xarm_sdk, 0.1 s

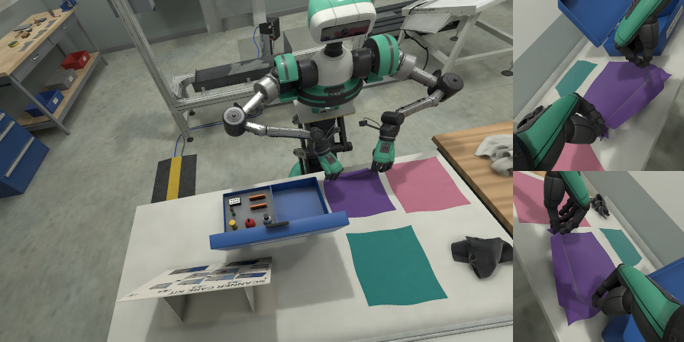R 393 -80 907, 1 -1 -100, 89 46 1, 0, tips 12 41 125, 17 48 125, 6 45 63, -10 43 56, -22 42 51. L 395 98 917, 1 -1 -100, -89 46 -1, 0, tips 17 -43 124, 20 -56 125, 7 -48 126, -12 -47 122, -28 -49 109. Base. Camera 974 -364 1781, -62 -4 -78, 12 98 -14
right.set_servo_cartesian([392.9, -80.1, 906.7, 179.7, 1.1, 117.4])
right.set_gripper_position(0)
right.move_thumb(11.7, 40.6, 124.8)
right.move_index(17.2, 47.9, 124.6)
right.move_middle(6.1, 45.0, 62.7)
right.move_ring(-10.3, 43.1, 56.1)
right.move_little(-21.8, 41.5, 51.2)
left.set_servo_cartesian([395.2, 98.1, 916.9, -179.3, -0.3, -117.6])
left.set_gripper_position(0)
left.move_thumb(17.0, -43.2, 124.3)
left.move_index(19.7, -56.0, 125.0)
left.move_middle(7.2, -48.0, 125.8)
left.move_ring(-12.5, -47.0, 122.0)
left.move_little(-27.7, -48.8, 109.3)
base.move(0.0, 0.0, 0.0)

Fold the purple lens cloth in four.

right.set_servo_cartesian([397.7, -80.8, 919.0, 179.8, 0.6, 117.5])
right.move_thumb(14.7, 43.1, 124.8)
right.move_index(16.2, 49.8, 125.5)
right.move_middle(6.1, 44.5, 66.7)
right.move_ring(-10.3, 41.6, 58.6)
right.move_little(-21.3, 41.0, 53.6)
left.set_servo_cartesian([398.7, 98.1, 921.3, -179.4, -0.3, -117.6])
left.move_thumb(19.8, -76.6, 105.9)
left.move_index(19.6, -38.4, 116.9)
left.move_middle(4.8, -37.4, 119.9)
left.move_ring(-12.4, -47.7, 121.9)
left.move_little(-27.7, -49.4, 109.3)
base.move(0.1, 0.0, 0.0)
